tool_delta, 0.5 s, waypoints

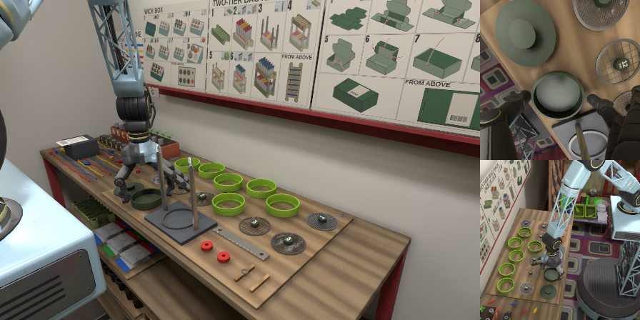R -296 451 841, 0 100 0, 96 0 29, 106, tips 0 -67 176, 30 125 157, 0 63 178, -30 124 157. Base. Camera 1275, -1 38 93, 100 2 0

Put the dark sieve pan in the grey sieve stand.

R500500506500500500475t500504500i500498501m500488500r500498501 B500500499
